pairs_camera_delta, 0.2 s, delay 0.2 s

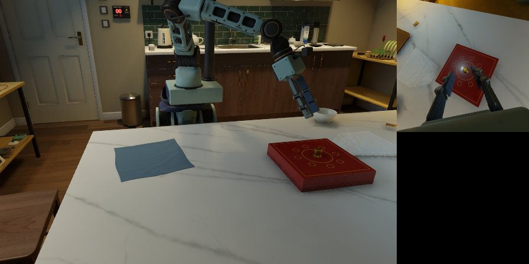R 363 -76 860, 45 89 2, -63 33 -70, 50. Base. Camera 477, 0 -92 -40

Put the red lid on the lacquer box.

done
